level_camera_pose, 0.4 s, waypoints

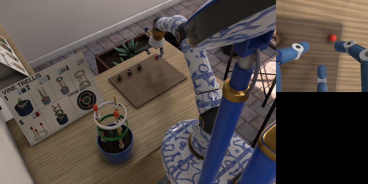R 52 1002 1223, -9 95 31, 98 3 19, 49, tips 0 -33 147, 28 16 147, -28 16 146. Base. Camera 1101, -3 74 67, 100 5 0
R513751556491595531598503519049t500500500i500500500m500500500 B500500500

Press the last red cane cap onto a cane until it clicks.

R517759566491594532599505512049t500500499
